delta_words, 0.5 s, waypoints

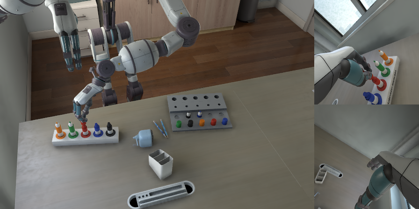R -265 565 811, 0 100 0, 25 0 -97, 119, tips 21 -14 152, 30 130 154, 6 130 155. L -331 1036 959, -5 96 -26, 64 24 73, 0, tips 32 -59 149, 36 -75 156, 7 -66 152. Camera 1932, 1 70 71, 100 -1 0

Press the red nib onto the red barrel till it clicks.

R right 0 L down 23 tipaway 0t494479489i495520493m501510494
